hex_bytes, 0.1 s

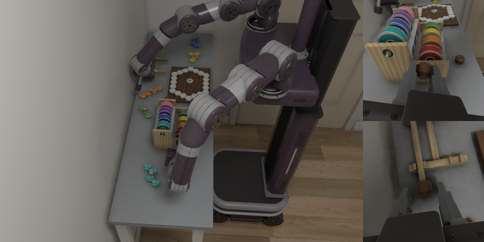R -168 1081 1252, 5 81 58, 100 -1 -8, 43. L -15 1017 778, -1 34 94, 96 25 -8, 24. Base. Camera 1106, 0 75 66, 100 0 0

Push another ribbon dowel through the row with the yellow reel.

80580780B8008008008BC800800800800800800FEB800800800
